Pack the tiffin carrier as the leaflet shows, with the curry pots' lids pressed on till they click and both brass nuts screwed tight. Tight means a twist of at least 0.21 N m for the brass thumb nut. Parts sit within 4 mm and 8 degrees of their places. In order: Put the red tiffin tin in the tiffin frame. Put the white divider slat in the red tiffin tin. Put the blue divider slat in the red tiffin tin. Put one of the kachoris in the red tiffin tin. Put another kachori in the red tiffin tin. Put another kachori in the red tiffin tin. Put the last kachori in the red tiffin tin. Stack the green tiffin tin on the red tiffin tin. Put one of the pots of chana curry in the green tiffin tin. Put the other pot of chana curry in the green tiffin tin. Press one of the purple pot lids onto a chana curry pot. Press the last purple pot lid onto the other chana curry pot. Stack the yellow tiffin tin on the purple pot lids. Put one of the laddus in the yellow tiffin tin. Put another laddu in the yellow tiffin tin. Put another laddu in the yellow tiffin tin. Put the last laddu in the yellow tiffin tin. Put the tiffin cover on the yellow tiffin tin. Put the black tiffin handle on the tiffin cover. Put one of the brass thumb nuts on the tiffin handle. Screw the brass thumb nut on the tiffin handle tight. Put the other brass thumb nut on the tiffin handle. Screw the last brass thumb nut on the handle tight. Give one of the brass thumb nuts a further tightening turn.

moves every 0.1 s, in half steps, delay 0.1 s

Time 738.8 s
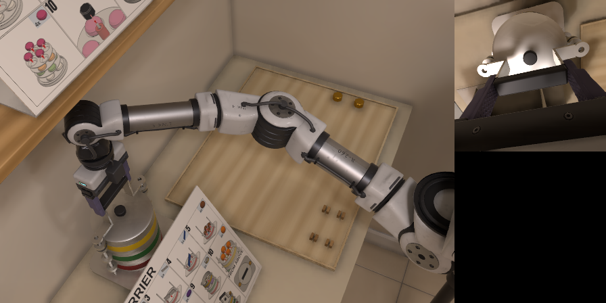C551 R428716396500600501544499590088e516675411

hold
hold
hold
R500508500
R500516500502500502500
R500518500
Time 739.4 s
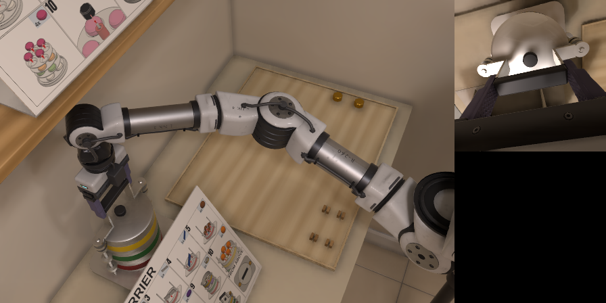C551 R427719396499600501544499590088e516676412

R500512500
R500506500
hold
R500502500
hold
R500502500500500500514
R500502500500500500507
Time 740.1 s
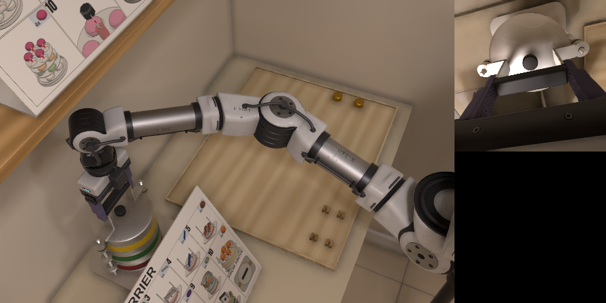C551 R428720396499600501544500590088e516676413

hold
hold
hold
hold
R500496500
R500480500
